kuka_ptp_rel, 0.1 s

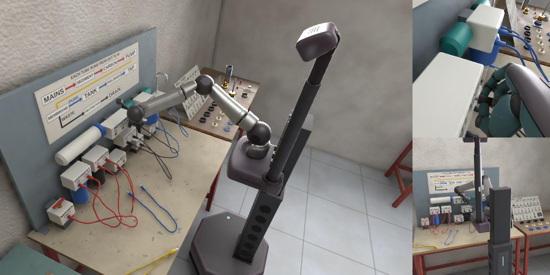R joints 8 67 56 67 84 -87 -24, 716 73 276, 46 -1 -89, -4 -100 0, 0, tips 14 38 103, 18 59 107, 7 45 63, -10 44 56, -22 42 51. Torso joints 779. Base. Camera 44 1063 1161, 19 -76 -62, -93 -35 14

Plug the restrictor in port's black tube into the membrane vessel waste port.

PTP_REL {A1 0.15, A2 -0.16, A3 0.04, A4 0.48, A5 0.04, A6 -0.04, A7 0.28}
SET_thumb({thumb_x -1.3, thumb_y -11.2, thumb_z 6.1})
SET_index({index_x -3.0, index_y 13.4, index_z 7.1})
SET_middle({middle_x 0.0, middle_y 0.2, middle_z 2.2})
SET_ring({ring_x 0.5, ring_y -0.5, ring_z 2.0})
SET_little({little_x 0.5, little_y -0.6, little_z 2.1})
